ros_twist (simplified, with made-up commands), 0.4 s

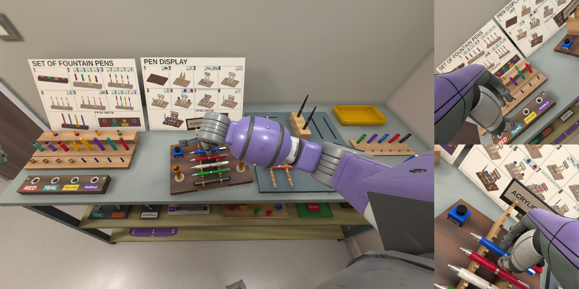R 477 -137 92, -5 -1 -100, 98 -20 -4, 7, tips 14 35 125, 24 58 125, 6 57 126, -10 41 59. L 472 366 267, 0 0 -100, -86 50 0, 28, tips 15 -25 124, 24 -68 125, 6 -68 125, -10 -40 66. Base. Head -21 50. Camera 100 -28 590, 60 -23 -77, -36 -93 0

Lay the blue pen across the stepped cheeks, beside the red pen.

right_twist: {linear: {x: 0.000, y: 0.000, z: 0.000}, angular: {x: 0.00, y: 0.00, z: 0.00}}
right_gripper: {position: 0.006}
right_thumb: {thumb_x: -0.004, thumb_y: -0.018, thumb_z: 0.005}
right_index: {index_x: 0.001, index_y: 0.010, index_z: 0.002}
right_middle: {middle_x: 0.002, middle_y: 0.010, middle_z: 0.007}
right_ring: {ring_x: 0.000, ring_y: 0.000, ring_z: 0.000}
left_twist: {linear: {x: 0.000, y: 0.000, z: 0.000}, angular: {x: 0.00, y: 0.00, z: 0.00}}
left_gripper: {position: 0.028}
left_thumb: {thumb_x: 0.000, thumb_y: 0.000, thumb_z: 0.000}
left_index: {index_x: 0.000, index_y: 0.000, index_z: 0.000}
left_middle: {middle_x: 0.000, middle_y: 0.000, middle_z: 0.000}
left_ring: {ring_x: 0.000, ring_y: 0.000, ring_z: 0.000}
cmd_vel: {linear: {x: 0.000, y: 0.000}, angular: {z: 0.000}}
head: {pan: 0.00, tilt: 0.00}
